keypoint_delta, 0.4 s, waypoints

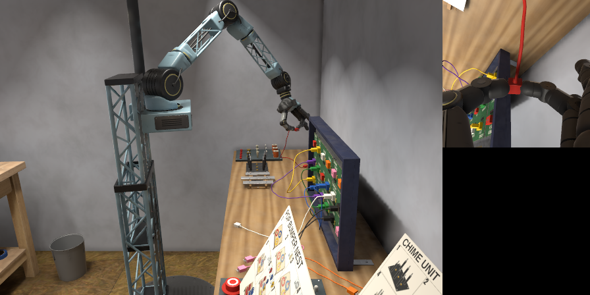R 382 455 1854, 24 91 -34, 89 -7 45, 14, tips 0 -21 157, 30 95 177, 0 16 160, -30 100 174. Base. Camera 753, -1 28 96, 100 5 0

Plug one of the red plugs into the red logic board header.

R504468504511500505486502493t500510495i500500500m500485492r500500500 B500500500
